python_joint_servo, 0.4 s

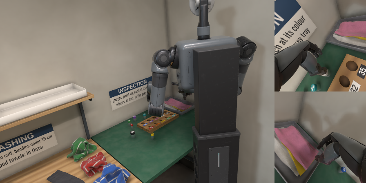R joints 19 8 -57 88 -20 -89 98, 512 5 113, 10 6 -99, 82 -56 5, 11, tips 17 27 124, 25 66 125, 6 43 74, -13 40 67. L joints -11 13 -11 108 -3 -61 25, 495 282 94, 0 0 -100, -99 -17 0, 50, tips 17 -14 123, 27 -80 124, 6 -80 124, -13 -40 67. Torso joints 789. Base. Camera -1007 341 770, 94 4 -34, -1 -99 -13
right.servo_j([0.331, 0.142, -0.999, 1.539, -0.352, -1.561, 1.704])
right.gripper.move(0.011)
right.move_thumb(0.017, 0.027, 0.124)
right.move_index(0.025, 0.066, 0.125)
right.move_middle(0.006, 0.043, 0.074)
right.move_ring(-0.013, 0.040, 0.067)
left.servo_j([-0.186, 0.235, -0.193, 1.891, -0.052, -1.061, 0.428])
left.gripper.move(0.050)
left.move_thumb(0.017, -0.014, 0.123)
left.move_index(0.027, -0.080, 0.124)
left.move_middle(0.006, -0.080, 0.124)
left.move_ring(-0.013, -0.040, 0.067)
torso.move(0.789)
base.move(0.000, 0.000, 0.000)

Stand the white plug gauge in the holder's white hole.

right.gripper.move(0.012)
right.move_thumb(0.017, 0.026, 0.124)
right.move_middle(0.006, 0.043, 0.075)
left.servo_j([-0.252, 0.245, -0.202, 1.878, -0.147, -1.026, 0.588])
left.move_index(0.027, -0.079, 0.125)
left.move_ring(-0.013, -0.040, 0.066)
